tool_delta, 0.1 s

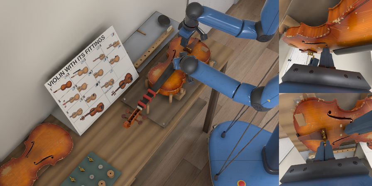R 187 1397 1257, -11 99 8, -60 0 -80, 6. L 164 1421 1172, -11 70 71, -99 0 -15, 0. Base. Camera 2378, -2 82 57, 100 2 0

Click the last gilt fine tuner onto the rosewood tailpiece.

R501501510500500500494 L507499505501502500500 B500500500
